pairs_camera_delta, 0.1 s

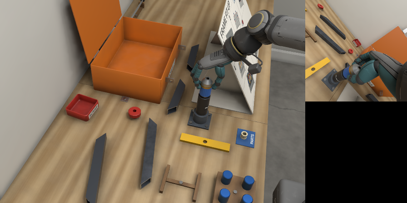R 146 -46 894, -3 70 72, -98 -15 10, 27, tips 14 19 105, 21 59 105, 5 58 105. Base. Camera 1608, 3 -70 -71

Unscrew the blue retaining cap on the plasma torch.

position x=+0 y=+0 z=+0 rotation rx=-0.4 ry=+10.8 rz=+10.4 grip=+3 thumb thumb_x=-1 thumb_y=-1 thumb_z=+0 index index_x=+0 index_y=+1 index_z=+0 middle middle_x=+0 middle_y=+3 middle_z=+0 | base forward=+0 left=+0 turn_left=+0.0
